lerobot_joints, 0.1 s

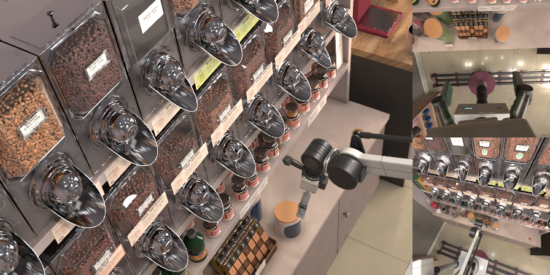R joints 0 -8 111 0 82 -8, 487 -4 1218, 14 0 -99, 14 -99 2, 126. Torso joints 395. Base. Camera -87 1007 2857, 47 -49 -74, -82 -56 -14
{"j1.pos": 0.5, "j2.pos": -8.1, "j3.pos": 111.1, "j4.pos": -0.1, "j5.pos": 81.9, "j6.pos": -8.4, "grip.pos": 100, "t1.pos": 394.9, "forward.pos": 0.0, "left.pos": 0.0, "turn_left.pos": 0.0}

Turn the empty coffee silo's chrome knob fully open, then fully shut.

{"j1.pos": -3.4, "j2.pos": -13.9, "j3.pos": 101.3, "j4.pos": -1.0, "j5.pos": 72.9, "j6.pos": -13.1, "grip.pos": 89, "t1.pos": 394.9, "forward.pos": 0.0, "left.pos": -0.2, "turn_left.pos": 0.0}
